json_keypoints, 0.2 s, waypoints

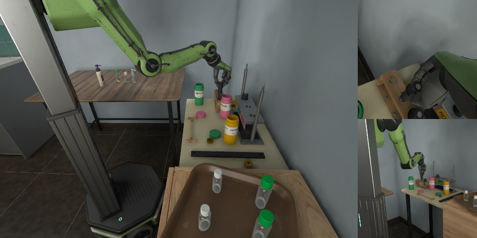R 623 -186 916, 0 0 -100, 100 -8 0, 19, tips 15 30 124, 23 64 126, 6 62 125, -10 42 57. Base. Camera -9 -865 1292, 40 74 -55, 86 -50 -6
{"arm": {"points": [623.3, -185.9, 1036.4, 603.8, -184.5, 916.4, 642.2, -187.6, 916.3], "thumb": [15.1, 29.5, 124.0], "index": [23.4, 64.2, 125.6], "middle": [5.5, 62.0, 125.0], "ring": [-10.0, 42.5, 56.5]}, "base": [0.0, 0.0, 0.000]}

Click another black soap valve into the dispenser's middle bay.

{"arm": {"points": [613.8, -205.3, 1068.8, 601.5, -203.8, 948.9, 625.4, -207.1, 948.8], "thumb": [17.1, 46.5, 119.0], "index": [21.9, 54.5, 122.7], "middle": [5.8, 55.1, 122.3], "ring": [-10.0, 42.9, 56.2]}}
